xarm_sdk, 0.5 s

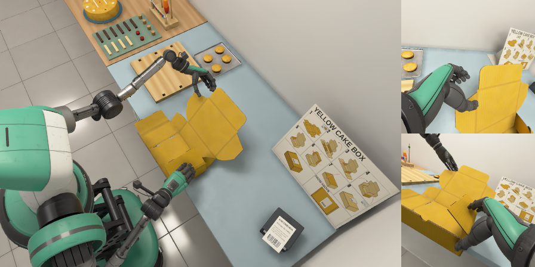R 441 -61 849, 31 44 -84, 88 20 43, 96, tips 15 -12 123, 21 99 126, 4 107 126, -13 107 122, -28 105 102. L 717 197 942, -6 -78 -62, -98 -6 17, 62, tips 15 -8 124, 21 -85 125, 4 -86 126, -12 -86 122, -27 -88 109. Base. Camera 330 -482 1965, 22 43 -88, 88 -47 -1
right.set_servo_cartesian([441.2, -61.0, 849.4, 153.0, -18.8, 112.1])
right.set_gripper_position(850)
right.move_thumb(15.1, -12.0, 122.8)
right.move_index(21.1, 98.7, 126.0)
right.move_middle(3.9, 106.7, 125.5)
right.move_ring(-12.9, 106.5, 121.5)
right.move_little(-27.8, 104.8, 101.9)
left.set_servo_cartesian([716.8, 196.9, 941.8, 164.9, -49.8, -74.5])
left.set_gripper_position(551)
left.move_thumb(15.2, -8.2, 124.1)
left.move_index(21.2, -85.5, 125.3)
left.move_middle(4.1, -85.5, 125.5)
left.move_ring(-12.4, -86.2, 121.6)
left.move_little(-27.4, -88.0, 109.1)
base.move(0.0, 0.0, 0.0)

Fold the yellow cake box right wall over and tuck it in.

right.set_servo_cartesian([440.0, -59.7, 847.3, 153.5, -18.9, 112.1])
right.move_thumb(15.2, -11.6, 123.5)
right.move_index(20.7, 93.0, 127.2)
right.move_middle(3.9, 106.6, 125.6)
right.move_ring(-12.8, 105.6, 121.6)
right.move_little(-27.8, 104.9, 102.0)
left.set_servo_cartesian([672.6, 150.2, 935.1, 165.7, -49.5, -74.9])
left.move_thumb(15.2, -8.3, 124.1)
left.move_index(21.4, -86.1, 125.3)
left.move_middle(4.2, -85.4, 125.5)
left.move_ring(-12.4, -86.0, 121.6)
